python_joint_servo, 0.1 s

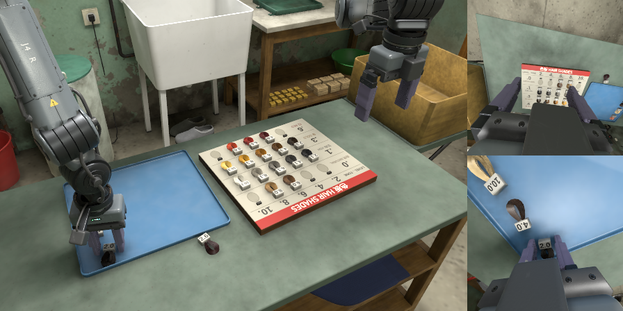R joints 47 63 -117 80 -23 -8 -57, 262 -487 821, 0 0 -100, 29 96 0, 38. L joints 4 0 -30 111 5 -115 26, 388 62 1082, 0 0 -100, 0 -100 0, 94. Torso joints 659. Base. Camera 821 -481 1461, -70 35 -62, 45 89 1
right.servo_j([0.827, 1.101, -2.040, 1.390, -0.395, -0.145, -0.991])
right.gripper.move(0.038)
left.servo_j([0.075, -0.002, -0.522, 1.943, 0.083, -2.011, 0.446])
left.gripper.move(0.094)
torso.move(0.659)
base.move(0.000, 0.000, 0.000)

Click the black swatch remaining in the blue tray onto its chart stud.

right.servo_j([0.822, 1.096, -2.040, 1.383, -0.391, -0.144, -0.990])
